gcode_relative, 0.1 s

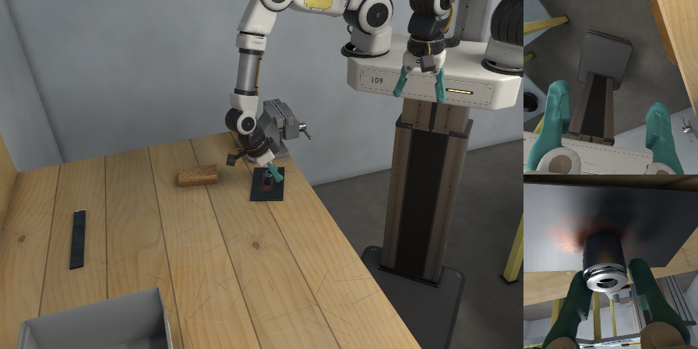R 332 -331 35, -29 30 -91, -71 -70 0, 34. L 340 26 330, 0 0 -100, 0 -100 0, 72. Camera 1264 187 742, -71 -43 -55, -48 88 -6

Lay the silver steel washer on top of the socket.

T1 G91 G1 X-2.5 Y2.3 Z-0.1
